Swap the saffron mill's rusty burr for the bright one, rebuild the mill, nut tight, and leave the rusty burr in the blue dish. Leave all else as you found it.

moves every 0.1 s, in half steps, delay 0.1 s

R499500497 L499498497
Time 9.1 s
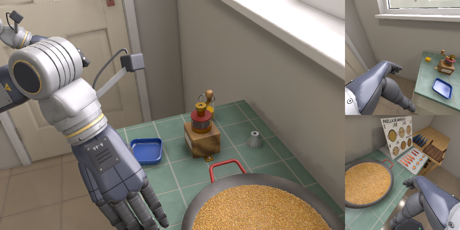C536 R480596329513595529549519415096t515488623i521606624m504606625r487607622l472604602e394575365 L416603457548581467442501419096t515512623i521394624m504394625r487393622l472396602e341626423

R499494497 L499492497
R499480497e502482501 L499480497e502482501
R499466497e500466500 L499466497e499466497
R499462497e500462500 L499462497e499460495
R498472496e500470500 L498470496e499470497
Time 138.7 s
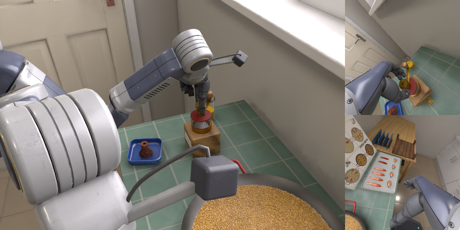C536 R494588271525595518500519402096t515488623i521606624m504606625r487607622l472604602e437567344 L511619422502600500507500400036t516478624i524428626m507428626r490460566l478461559e446611391

L498500496501452503500t499496500i500505500m500504500e539464425
L499500497499446502500t499495500i500507500m500506500e543450430
L499498497500442500500t500495500i500507500e546438437
L500498496502456501500t500498500i500502500m500502500e534448457
L499498495502480501500t501490497i499506498m499505498r500500499l501500499
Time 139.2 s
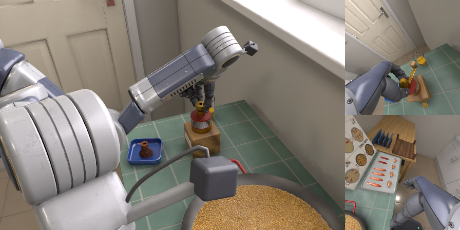C536 R494588271525595519500519402096t515488623i521606624m504606625r487607622l472604602e437567344 L511619422500600500552500415026t515473624i524434626m507432626r490460566l478461559e457599374

L498498496500512500500t502476491i498514495m499513494r500500497l501500497e497498482
L498498496500542500500t504467486i497519493m499518492
L495498497500574500500r500500497l501500497
L495498497500598500500t503468486i497520493m500518493r500500497
L495498497500608500500t502470487i497518494m500517493r500500497l500500498
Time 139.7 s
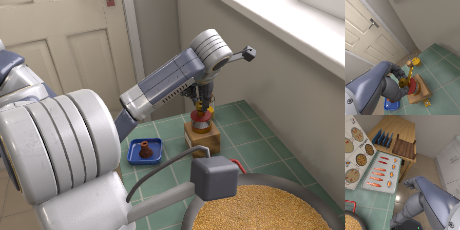C536 R494588270525595519500519402096t515488623i521606624m504606625r487607622l472604602e437567344 L510619422501600500508500400020t516469623i524436625m506434625r490460562l479461556e448608370

L495498497500612500500t501474490i497515495m499514495r500500497l500500498
L497498498500612500500t500479493i497512496m499512496r500500497l500500498
L496498500500612500500t500484495i498510497m499509497r500499497l500499498
L496498500500612500500t499487496i499508497m500507497l500499498
L496498500501612498500t499490497i499507498m500506498
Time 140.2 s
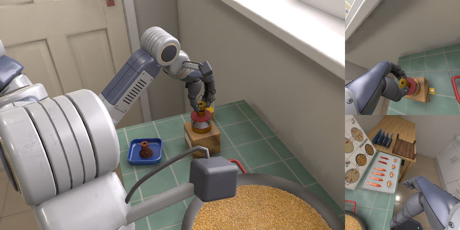C536 R494588270525595519500519402096t515488623i521606624m504606625r487607622l472604602e437567344 L510619422499600499419499442021t516470624i524436625m506434625r490460558l479460552e438617377

L496498502501612498500t499491497i499506498m500505498r499499499l500499499
L496498502501610498500t500487496i498507498m500507498e530482548
L496498502499610497500t501480493i498510497m500510496r500498499l500499499
L499498502499612497500t501473490i498514496m500513495
L501498503499608497500t502472489i498514495m500513495
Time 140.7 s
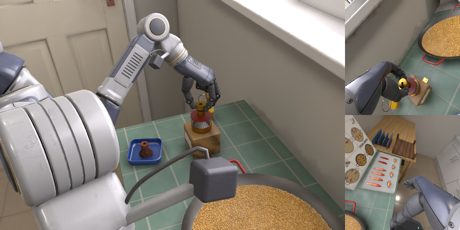C536 R494588270525595519500519402096t515488623i521606624m504606625r487607622l472604602e437567344 L510619422499600500408499539020t516471624i524437625m506435625r490458556l478459551e445612391

L501496503499600497500r499499499
L501496503499586497500t501474491i497512496m499511496e512466583
L502496501499568497500t500477492i498511497m499510496e487478599
L501496503499556497500t498481493i498509497m500507497e481476593
L502498501499552497500t497485496i499507498m500505498e488466581
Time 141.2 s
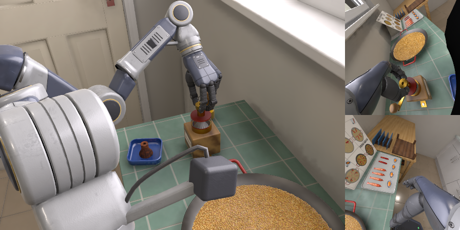C536 R494588271525595519500519402096t515488623i521606624m504606625r487607622l472604602e437567344 L510619423499600500458500591020t517471624i524436625m506435625r489457556l478458551e447604413

L502498501499552497500t498492498i499504499m500503499e494458570
L503498499499554497500t500499500i500501500m500501500e501448563
L502498501498548499500t500501500i500499500m500499500e505446551
L500498500498526499500t499502500i500498500m500498500
Lt498503500i499498500m499497500
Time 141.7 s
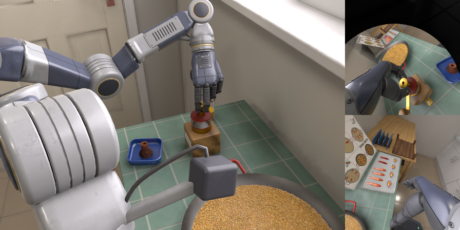C536 R494589271525595519500519402096t515488623i521606624m504606625r487607622l472604602e437567344 L510619423499600500496500600026t518473624i525433626m506433625r489457556l478458551e447593426

Lt499505500i499495500m500495500r500501501l500501501
Lt499505500i499495499m500496500r500501502
Lt499503500r500502506l501502505
Lt499501500i500499500r500501504l501501504
L497500498t499500500
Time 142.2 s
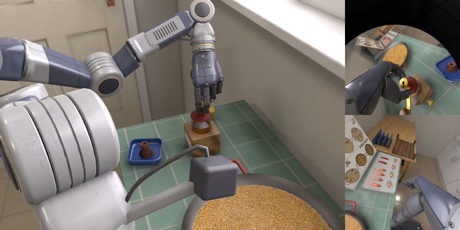C536 R494588271525595519500519402096t515488623i521606624m504606625r487607622l472604602e437567344 L510619423500600499497501600036t516478624i524428625m506428625r490459561l478461555e447593426

Lr500500502l500500502
hold
L497498498r500500502
Lr500500502l501500502
Lr500500502
L498498499500482500500r500500502e485508510
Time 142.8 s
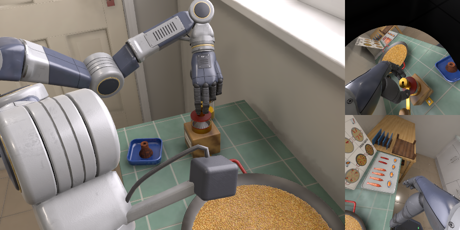C536 R494588271525595519500519402096t515488623i521606624m504606625r487607622l472604602e437567344 L510620423500600499497501600035t516478624i524428626m506428625r490459564l479461558e446594426

L497498498500458500500r500500502l500500502
L495498497502430501500e452552500
L495498497502408501500
L496498495501398498500
L498498496501394498500
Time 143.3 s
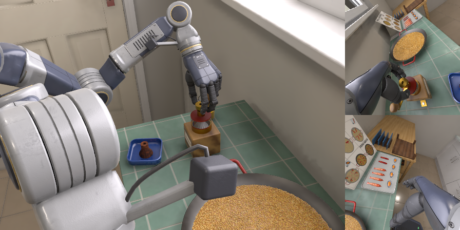C536 R494588271525595519500519402096t515488623i521606624m504606625r487607622l472604602e437567344 L510620423500600500434500575035t515478624i524428626m506428625r490459566l478461560e434608424

L498498496500394500500
L498498496500394500500
L499498495500394500500
L499498495500396500500
L499498495500396500500
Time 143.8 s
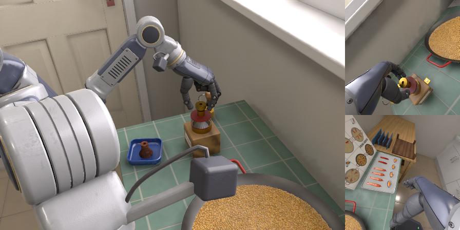C536 R494588271525595519500519402096t515488623i521606624m504606625r487607622l472604602e437567344 L509619422500600499401500485035t515478624i524428626m506428625r490459566l478461560e426619412

L499500495502394501500
L501498494502394501500
L501498494502394501500
L500498496502394501500
L501498498501396503500
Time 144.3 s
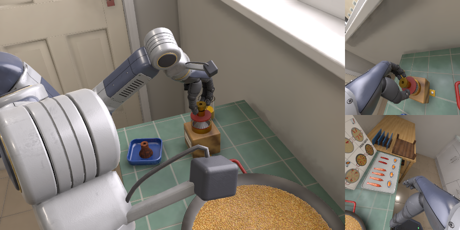C536 R494588271525595519500519402096t515488623i521606624m504606625r487607622l472604602e437567344 L510620422501600500459500409035t515478624i524428626m506428625r490459566l478461560e436616404

L501496498501414503500e563468439
L499496497502436501500e550476411
L499500495501450503500e539476409
L499500495501454503500e538468423
L500500496500450500500t500496500i500506500m500505500e539458428
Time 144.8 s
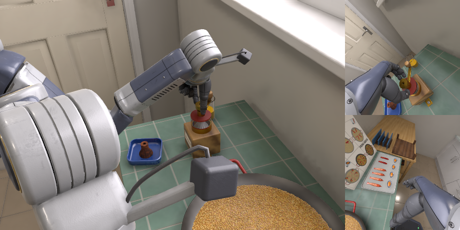C536 R494588271525595519500519402096t515488623i521606624m504606625r487607622l472604602e437567344 L510619422501600500520500402035t515478624i524428626m506428625r490459566l478461560e449609384

L499500497500442500500e544444433
L499498497502448501500t499496500i500506500m500505500e540442447
L499498497502468501500t499496500i500501500m501500500e527458469
L498498496500494500500e508484479
L496498495500526500500t500497499i499504499m500504499l501500499e488512481
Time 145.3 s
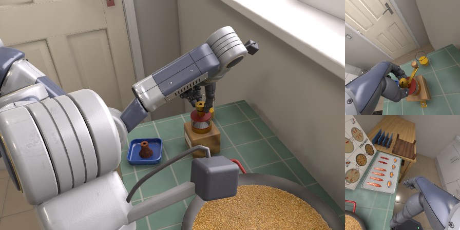C536 R494589271525595519500519402096t515488623i521606624m504606625r487607622l472604602e437567344 L511619422500600500553500415026t515472624i524433626m507431626r490459566l478461560e457598372

L495498497500558500500t502485495i498512497m499511496r500500498l501500498
L497500498500588500500t503471489i497519494m499517493r500500497l501500497
L498498496500606500500t504464483i497522491m499520491r500500497
L496498495500610500500i497521492m499518492r500500497l501500497
L495498497500610500500t502467484r500500497
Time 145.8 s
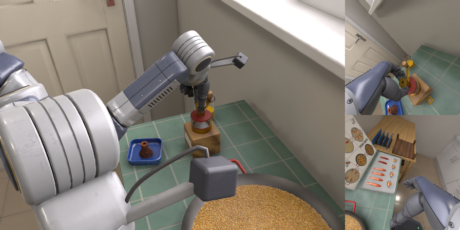C536 R494588271525595519500519402096t515488623i521606624m504606625r487607622l472604602e437567344 L510620422500600500477500403020t517469623i523435625m505434625r490459562l479461556e443612371

L497498498500612500500t501470487i498519493m500517493l500500498
L496498500500612500500t500475490i499517494m501514494r500500497l500500498
L496498500501612498500t499479493i499514496m501512496l500500498
L496498500501610498500t499484495i498511497m501510497r500499497l500499498
L496498500498610499500t498487496i498509498m501508498l500499498
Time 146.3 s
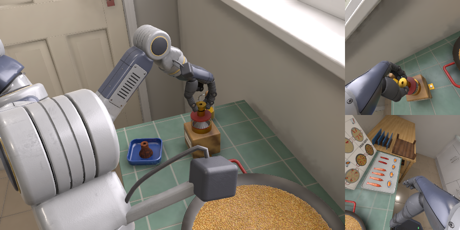C536 R494588271525595519500519402096t515488623i521606624m504606625r487607622l472604602e437567344 L510620422500600500405500469020t515470624i525436625m506434625r490459558l479460553e438618381

L497498501498610499500t499491497i498507498m501506498r500499498
L497498501499610497500t499493498i498505498r500499498l500499499
L497498501499610497500t499493499i498505499m500505499e544460560
L499498502500606500500t500488497i499506498m500506498r500498499
L499496502500596500500t501480493i498510497m499510496r500499500e524460579
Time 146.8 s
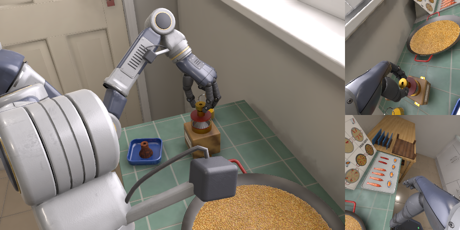C536 R494588271525595519500519402096t515488623i521606624m504606625r487607622l472604602e437567344 L510620422499600500423500564022t515472624i524436625m507434625r490458556l478459551e448609396

L499496502499576497500m499509496e496474595
L499498502498560499500t500482494m500508497e482478594
L499498502498552499500i499509497e485470586
L500498500500550500500t499485496i499508498m500507498e491460576
L500498500500552500500t499494499i499503499m499503499e498450568
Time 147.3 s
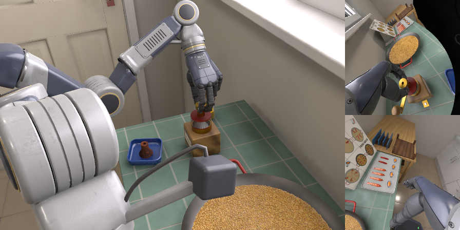C536 R494588271525595519500519402096t515488623i521606624m504606625r487607622l472604602e437567344 L510620423499600500472500596021t516471624i524436625m507435625r490457556l478459551e446601419

L500498500498550499500t500501500i499499500m499500500e501448558
L497498501498512499500t500502500i500498500m500498500e487476543
L497498501500468500500t499503500i500497500m500496500
L496500500500430500500t499503500i500497500m500496500e452550500
L494500499500406500500t499504500i500495500m500496500r500501504l500501503
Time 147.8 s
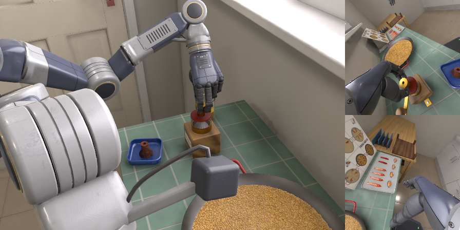C536 R494588271525595519500519402096t515488623i521606624m504606625r487607622l472604602e437567344 L510620423499600500465500594029t516475624i524431626m506431625r490457556l478459551e440600427

L493498496500396500500i500495500
L496498495500396500500t499502500i500498500r500503504l501503504
L498498496501396498500r500503504l501501505
L498498496500394500500
L497498494500394500500r500500502
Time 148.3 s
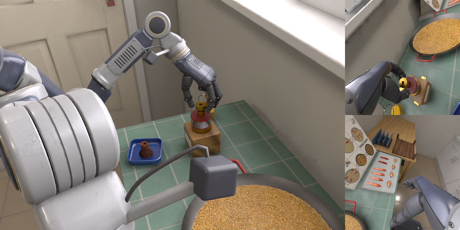C536 R494588271525595519500519402096t515488623i521606624m504606625r487607622l472604602e437567344 L510620423500600499403500522035t515478624i524428626m506428625r490461563l479461558e427617416

L499500495502396501500r500500502l500500502
L499500495502396501500
L499498495502394501500r500499501
L501498494502394501500r500499501
L501500494502394501500
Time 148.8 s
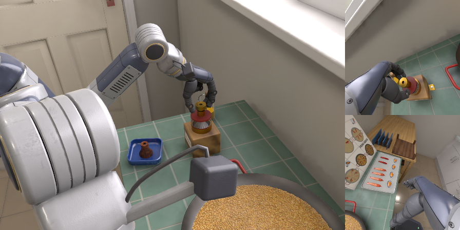C536 R494588271525595519500519402096t515488623i521606624m504606625r487607622l472604602e437567344 L510620422501600499428500431035t515478624i524428626m506428625r490460565l479461560e431619406

L500498496502394501500
L502498497501398503500
L501496498501416503500e562468441
L499496497502438501500e548478414
L499500495499452502500e537478413
